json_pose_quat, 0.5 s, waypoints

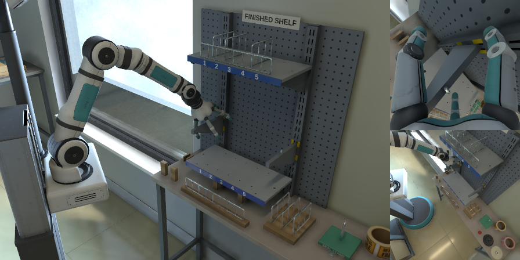R 701 158 257, 57 16 -81, 38 -92 9, 158, tips 0 -90 147, 85 -28 147, 53 72 147, -52 72 147, -85 -28 146. Base. Camera 54 -1169 988, 35 82 -46, 92 -39 0
{"arm": {"position": [0.701, 0.158, 0.257], "rotation": [0.018, -0.929, -0.197, -0.312], "gripper": 0.158, "thumb": [0.000, -0.090, 0.147], "index": [0.085, -0.028, 0.147], "middle": [0.053, 0.072, 0.147], "ring": [-0.052, 0.072, 0.147], "little": [-0.085, -0.028, 0.146]}, "base": [0.000, 0.000, 0.000]}

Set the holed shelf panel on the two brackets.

{"arm": {"position": [0.686, 0.152, 0.293], "rotation": [0.022, -0.931, -0.191, -0.311], "gripper": 0.153, "thumb": [0.000, -0.083, 0.147], "index": [0.078, -0.026, 0.147], "middle": [0.049, 0.068, 0.147], "ring": [-0.049, 0.068, 0.147], "little": [-0.079, -0.026, 0.147]}}
